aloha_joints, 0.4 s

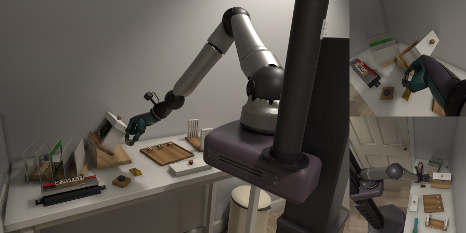R joints 37 59 38 111 -36 -13 25, 553 96 140, -2 55 -83, 100 2 -1, 8, tips 15 30 124, 16 61 125, 7 45 63, -11 43 55, -22 41 51. Torso joints 797. Base. Camera -237 653 533, 67 -68 -29, -70 -71 4
[0.645, 1.038, 0.672, 1.934, -0.630, -0.234, 0.433, 0.08, 0.015, 0.030, 0.124, 0.016, 0.061, 0.125, 0.007, 0.045, 0.063, -0.011, 0.043, 0.055, -0.022, 0.041, 0.051, 0.797, 0.000, 0.000, 0.000]

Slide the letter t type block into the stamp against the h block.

[0.015, 0.899, 0.381, 2.001, 0.091, -0.539, 0.387, 0.00, 0.017, 0.047, 0.118, 0.018, 0.046, 0.119, 0.007, 0.045, 0.063, -0.011, 0.044, 0.055, -0.021, 0.041, 0.052, 0.797, 0.000, 0.000, 0.000]
